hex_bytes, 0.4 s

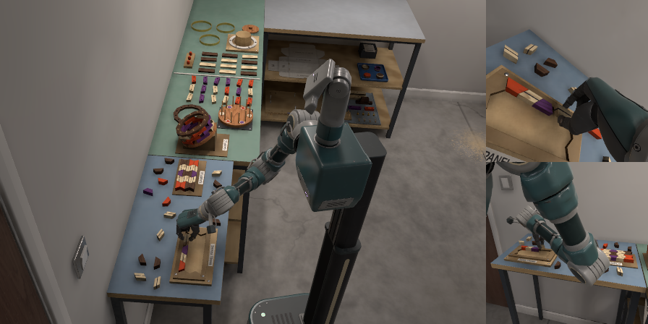R -132 1379 1108, -8 100 1, -100 -8 5, 7, tips 15 31 125, 16 59 126, 7 45 63, -10 42 56, -22 42 51. Base. Camera 1433, 4 67 74, 100 -5 0

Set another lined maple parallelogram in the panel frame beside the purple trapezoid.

81C800896800800800FFF800800800800800800800800800800800800800800800800800800
